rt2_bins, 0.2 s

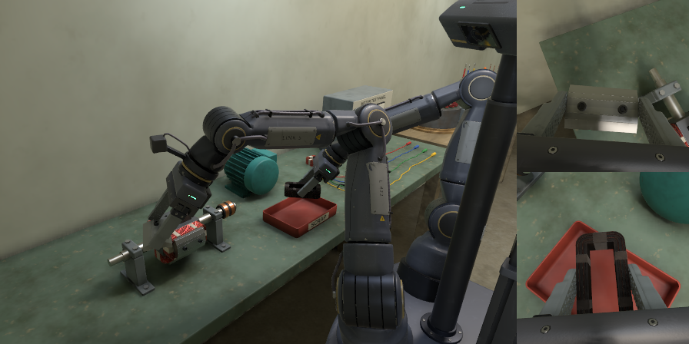R 435 -52 100, 48 39 -79, 63 -77 0, 55. L 363 470 225, 29 53 -79, 88 -48 0, 80. Base. Camera -178 744 599, 65 -64 -41, -70 -71 1

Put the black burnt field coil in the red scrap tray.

0 127 131 110 128 129 128 150 128 128 128 128 128 128 93 128 128 128
